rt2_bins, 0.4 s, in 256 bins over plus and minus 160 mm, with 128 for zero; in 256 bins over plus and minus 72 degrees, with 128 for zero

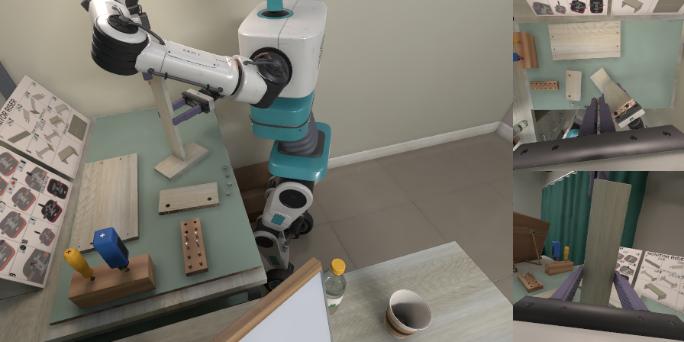R 431 97 974, 41 91 1, 91 -41 0, 70. L 422 156 1161, -1 1 -100, 60 -80 -1, 6. Base. Camera -105 863 1534, 20 -69 -69, -97 -25 -4

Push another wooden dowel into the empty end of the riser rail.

0 128 128 128 128 128 128 136 152 89 160 128 128 128 255 128 128 128
